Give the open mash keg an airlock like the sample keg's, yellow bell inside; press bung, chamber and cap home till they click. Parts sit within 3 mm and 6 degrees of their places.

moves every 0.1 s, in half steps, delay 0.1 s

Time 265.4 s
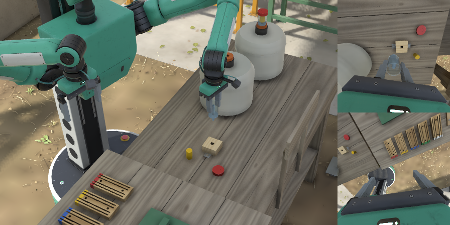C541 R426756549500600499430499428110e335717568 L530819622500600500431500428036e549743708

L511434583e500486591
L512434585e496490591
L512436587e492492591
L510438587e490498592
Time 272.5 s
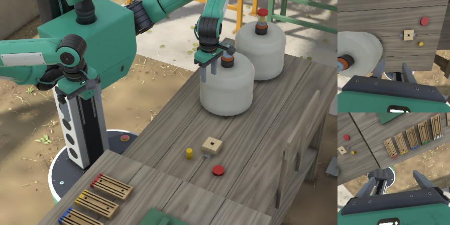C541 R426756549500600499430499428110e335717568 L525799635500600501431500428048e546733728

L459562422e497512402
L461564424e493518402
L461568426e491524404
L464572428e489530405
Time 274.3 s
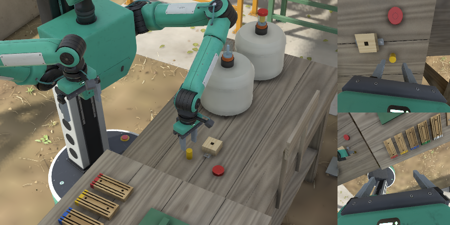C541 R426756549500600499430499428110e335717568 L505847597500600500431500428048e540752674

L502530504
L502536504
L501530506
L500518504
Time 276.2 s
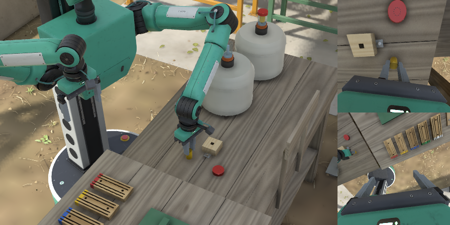C541 R426756549500600499430499428110e335717568 L506856597500600500431500428023e540757673

hold
L500484502
L500466502
L500444504
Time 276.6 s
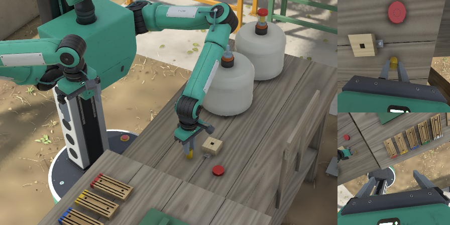C541 R426756549500600499430499428110e335717568 L506852597500600500431500428023e540755674

L501426506e498460520
L501410508e497454525
L503402510e497454528
L506400513e498454532
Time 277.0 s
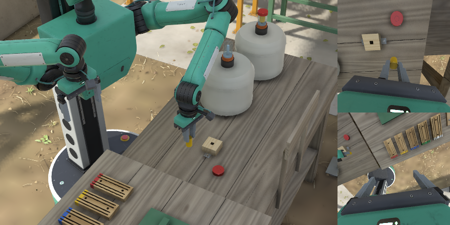C541 R425756549500600499430499428110e335717568 L506834599500600500431500428023e540745679

L508398517e498456536
L511398523e498458540
L513400529e499460544
L516402534e500462550
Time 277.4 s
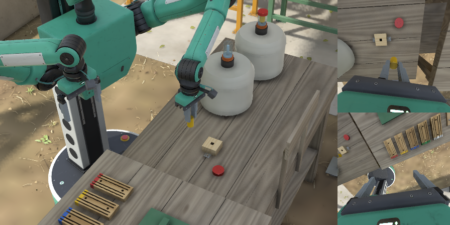C541 R426756549500600499430499428110e335717568 L508814602500600500431500428023e540737686

L519406542e502466554
L524410550e505472560
L529416557e505476566
L534426567e506482572
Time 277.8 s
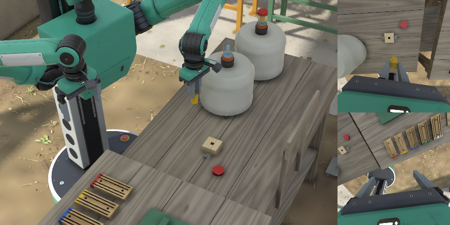C541 R426756549500600499430499428110e335717568 L514792613500600500431500428023e540728703

L536434572e509488578
L539446580e511496581
L542456586e510504585
L544464590e510512587
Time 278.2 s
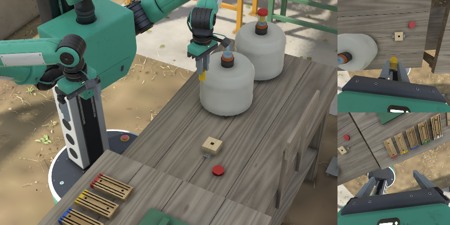C541 R426756549500600499430499428110e335717568 L522780630500600500431500428023e542727722

L544474592e510518589
L546484591e508524590
L547490593500500500500e506532588
L547496593e504540586
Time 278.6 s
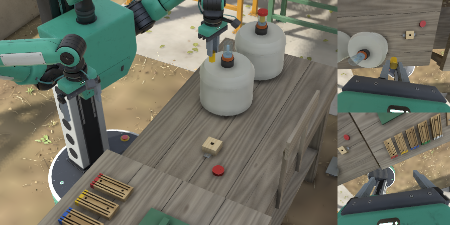C541 R426756549500600499430499428110e335717568 L533776650500600499431500428023e544732743

L545500594e501542582
L544504590e499546579
L542504586e496546569
L537504574e493540559
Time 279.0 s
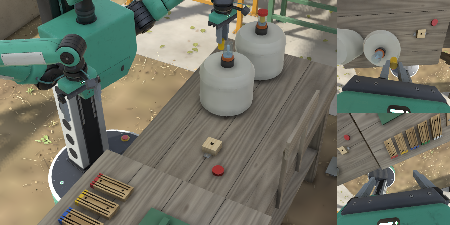C541 R426756549500600499430499428110e335717568 L543777670500600499431500428023e543743761

L531502561
L521500546
L514500533
L506500517
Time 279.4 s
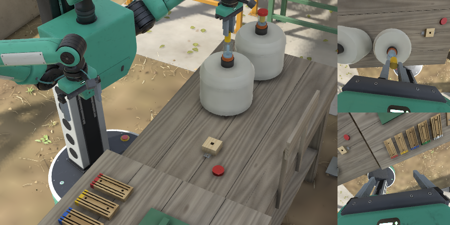C541 R426756549500600499430499428110e335717568 L549777680500600499431500428023e542749770

hold
hold
hold
hold
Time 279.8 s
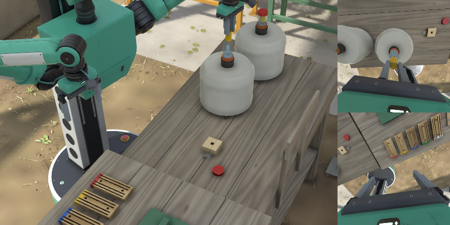C541 R426756549500600499430499428110e336717568 L549777681500600500431500428023e542750770

L498508500
L498520500
L498532500
L498538500
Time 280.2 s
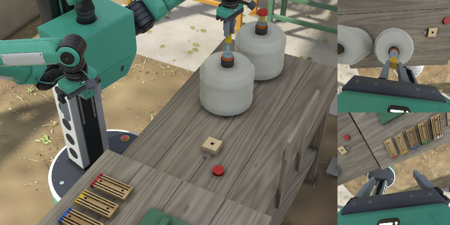C541 R426756549500600499430499428110e336717568 L549782681500600500431500428023e542751770

L498534500500500502500
L498526500e500504502
L498518500
L498512500500500498514
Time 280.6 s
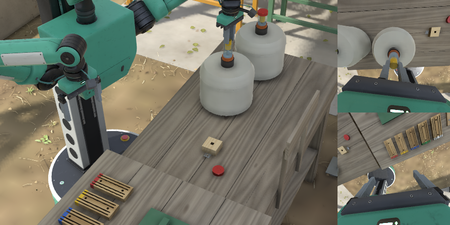C541 R426756549500600499430499428110e336717568 L549788681499600500431500428023e542753771

hold
hold
hold
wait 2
L498486500
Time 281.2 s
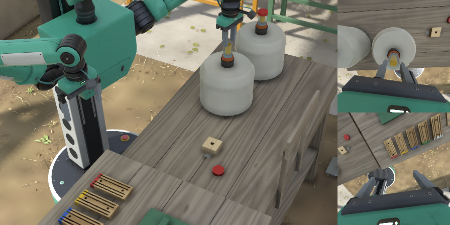C541 R426756549500600499430499428110e336717568 L549789680500600500431500428037e542754771

L497472494
L492464469
L487464441500500500533
L485486419e514450426
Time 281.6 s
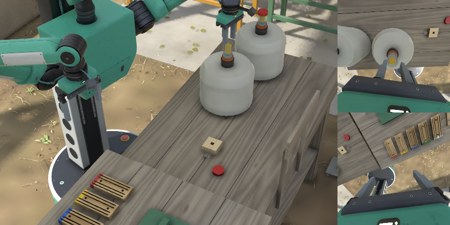C541 R426756549500600499430499428110e336717568 L548783676500600500431500428037e544748764

L484510407e515454416
L483526405e514464412
L483534405e514476410
L484540407e512484408
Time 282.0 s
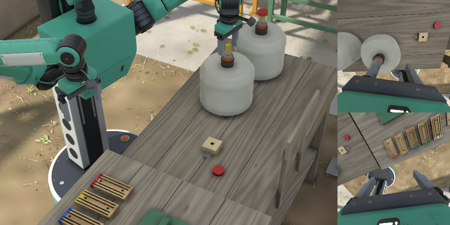C541 R426756549500600499430499428110e336716568 L545785658500600501431500428070e546740751

L484544409e510488408
L484548411
L484548413
L484552415
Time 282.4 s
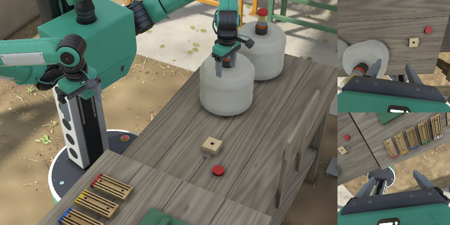C541 R426756549500600499430499428110e335716568 L541796635500600501431500428070e548738726

L484554415
L487556417e496514408
L487556417
L487558419
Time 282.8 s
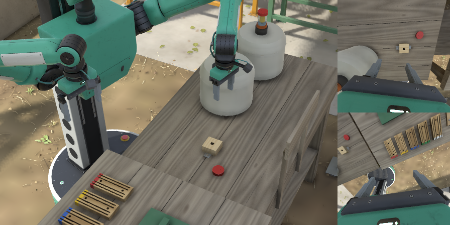C541 R426756549500600499430499428110e335717568 L539807618499600501431500428070e548740711

L487560421
L487562423
L488566425e482538415
L488568427e479540418
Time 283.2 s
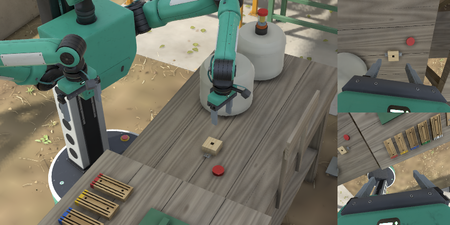C541 R426756549500600499430499428110e335717568 L535822598499600501431500428070e545749687

L488570431
L491576437
L494578444
L496574460
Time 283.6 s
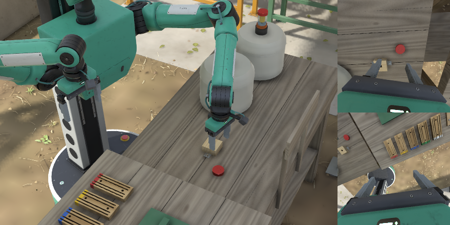C541 R426756549500600499430499428110e335717568 L532839583499600500431500428070e540760671

L497566476
L499550490
L500534500
L500516502
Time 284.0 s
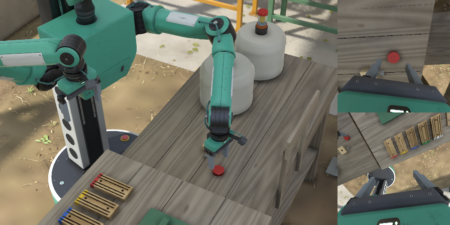C541 R426756549500600499430499428110e335717568 L532851578499600500431500428070e539767667

hold
hold
hold
L502506504
L502518504e495506492
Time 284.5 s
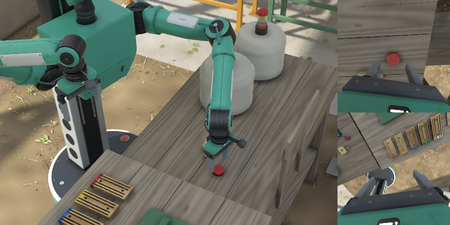C541 R425756549500600499430499428110e335717568 L532853577500600500431500428070e539769666

L502534502e495518491
L500540502
L500534502
L500520502
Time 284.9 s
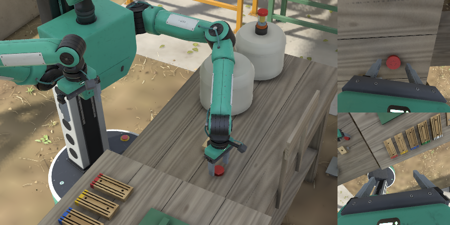C541 R426756549500600499430499428110e335716568 L532861578499600500431500428070e538772665

L500508502
hold
hold
L500498502500500498460
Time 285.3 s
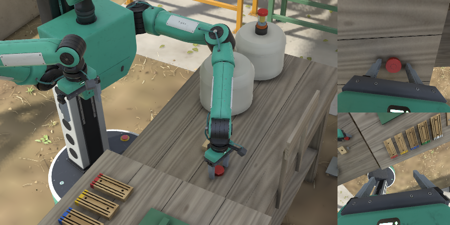C541 R426756549500600499430499428110e335716568 L532863577500600500431500428070e538773665

L500498502500500498460
L498498502500500500460
L500498504500500500460
L500498502500500500490
L500498502500500500490
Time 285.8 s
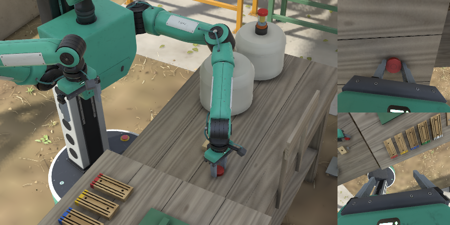C541 R426756549500600499430499428110e335716568 L532863578500600500431500428043e538773664

L498498502500500500490
hold
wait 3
L500482504
L501462506
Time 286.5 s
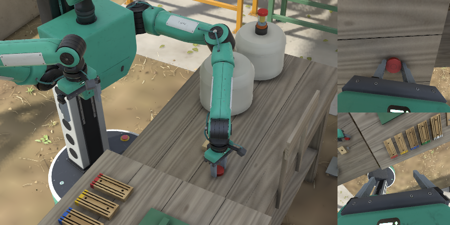C541 R426756549500600499430499428110e335716568 L532863577500600500431500428043e538773664

L501434512
L502414522
L506404536e514442539
L507404547e516438549
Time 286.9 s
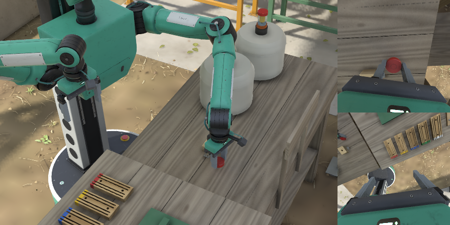C541 R426756549500600499430499428110e335716568 L532850580501600500431500428043e540765668

L508406557e519442558
L510410567500500502500e520448566
L510414573
L510418575
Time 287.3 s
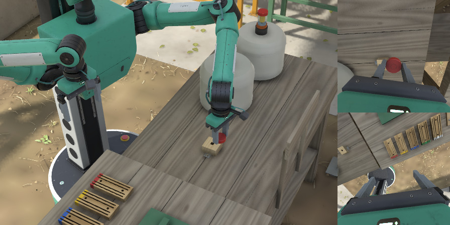C541 R426756549500600499430499428110e335717568 L535828594500600500431500428043e545749687

L511420579
L513424583
L514428585e509468581
L514432587e505470584
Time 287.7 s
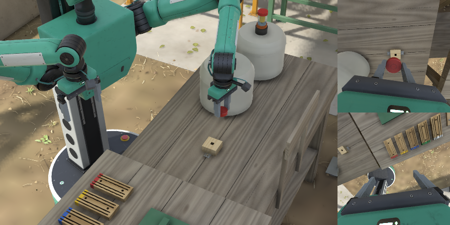C541 R426756549500600499430499428110e335717568 L537811611500600499431500428043e548741706

L512434589e504478586
L512436591e502486586
L514438593e498490589
L515442595e496496589
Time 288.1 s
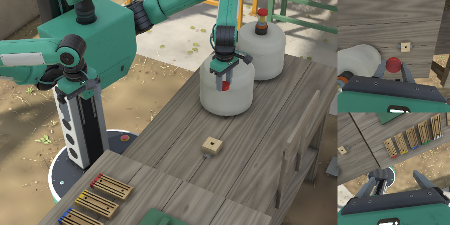C541 R426756549500600499430499428110e335717568 L540796630500600499431500428043e548737726

L515446597e494502589
L515448597e492508587
L515452599e490516588
L515458601e488522588
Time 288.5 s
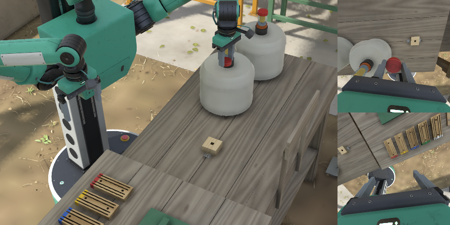C541 R426756549500600499430499428110e335717568 L543786648500600499431500428043e547737742

L518466603e488528586
L518476603e487536582
L514496589e488542572
L510514571e490542555
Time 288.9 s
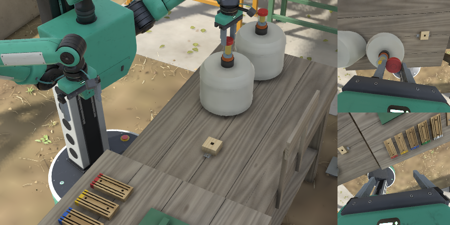C541 R426756549500600499430499428110e335717568 L547779673500600499431500428043e543746766

L507526544e494530535
L502528520e498520518
L499516506
L498504502
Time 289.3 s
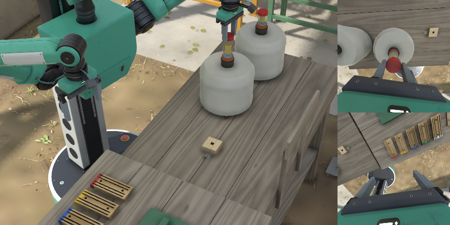C541 R426756549500600499430499428110e336717568 L549783681500600500431500428043e542751771

hold
hold
L498506502
L498514500
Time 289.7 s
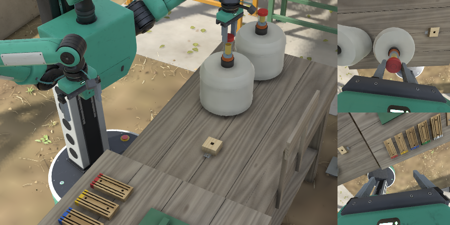C541 R426756549500600499430499428110e336717568 L549785681500600500431500428043e542752771

L498516500
L498516500
L496514502
L496512502
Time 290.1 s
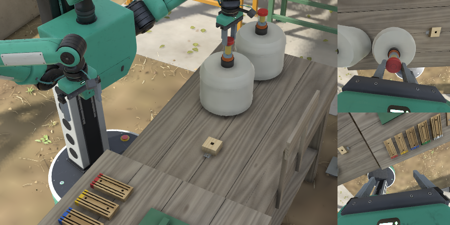C541 R426756549500600499430499428110e336717568 L549788681500600500431500428043e542753772

L498506500
hold
hold
hold
L498504502
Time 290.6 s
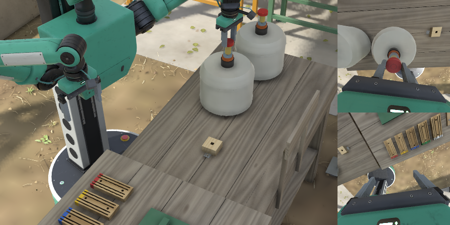C541 R426756549500600499430499428110e335717568 L549790681500600500431500428043e542754772

L498512502
L498518502
L498520502
L498528502
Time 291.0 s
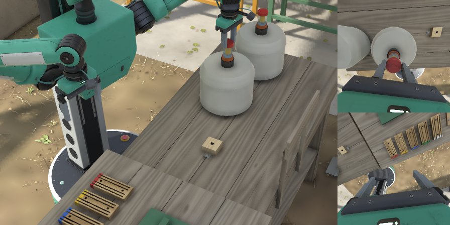C541 R425756549500600499430499428110e336716568 L549791681501600499431500428043e543755772

L498534502
hold
hold
hold
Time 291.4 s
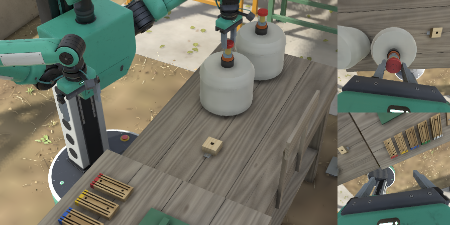C541 R425756549500600499430499428110e336716568 L549792680501600499431500428043e543755772

hold
L498522504
L498512504
L498504502
L498496502
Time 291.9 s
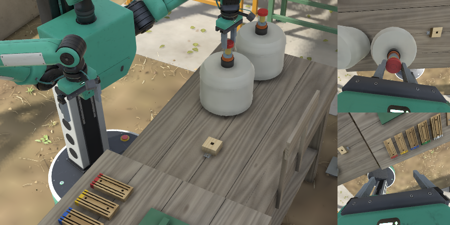C541 R426756549500600499430499428110e336717568 L549792680501600500431500428043e543755772

L498494502
hold
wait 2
L498494502500500500515
hold
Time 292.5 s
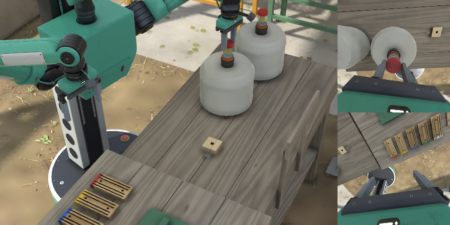C541 R426756549500600499430499428110e335717568 L549792680500600499431500428043e543756772

hold
hold
L498494500
L498482502e497486494
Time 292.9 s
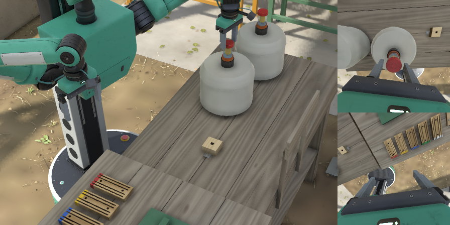C541 R426756549500600499430499428110e335717568 L549791681500600499431500428058e543755772

L494464499e497476490
L487448493
L470444481
L450450463
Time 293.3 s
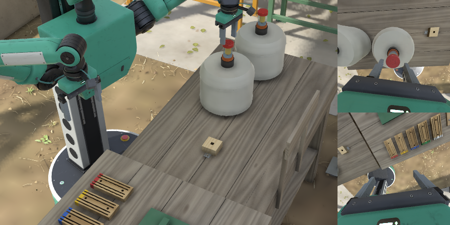C541 R426756549500600499430499428110e336716568 L548784680500600499431500428058e542751771

L434464453e501448452
L428478450e500450448
L434488453e501458452
L443494460e499464456
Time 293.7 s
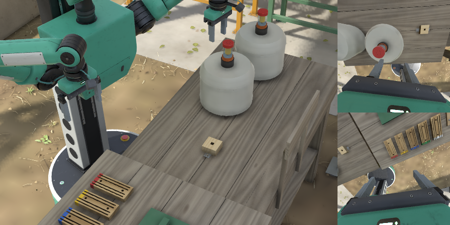C541 R426756549500600499430499428110e336716568 L533775669501600500431500428058e542739759

L456496471e498472466
L470498481
L481500490
L492500497
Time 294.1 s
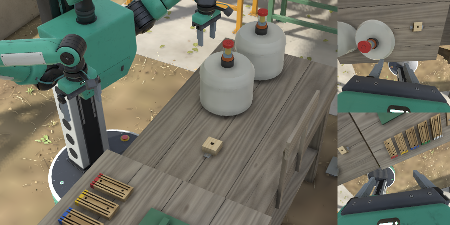C541 R426756549500600499430499428110e335716568 L524775663500600500431500428058e542734753

hold
hold
hold
hold
